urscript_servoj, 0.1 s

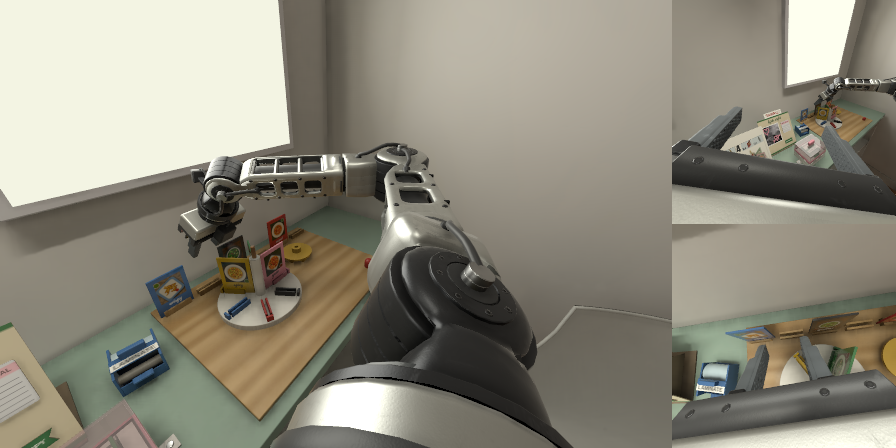R joints 109 82 -109 106 -110 60 42, 500 -438 164, 57 -11 -81, -20 -98 0, 44. L joints 19 58 46 135 -63 74 -11, 304 240 439, 60 -79 -11, -79 -57 -22, 110. Torso joints 332. Base. Head -70 28. Camera 70 -86 473, 29 -83 -47, -94 -33 0
servoj([1.8970, 1.4253, -1.9040, 1.8530, -1.9222, 1.0546, 0.7260]) # right
rq_move(153) # right
servoj([0.3342, 1.0075, 0.7980, 2.3558, -1.0950, 1.2867, -0.1854]) # left
rq_move(0) # left
set_torso([0.332])
set_base([0.000, 0.000, 0.0000])
set_head([-1.2294, 0.4942])

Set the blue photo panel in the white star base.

servoj([1.8723, 1.3594, -1.9003, 1.8622, -2.0278, 1.1205, 0.9765]) # right
set_base([0.000, 0.000, 0.0001])
set_head([-1.2271, 0.4946])
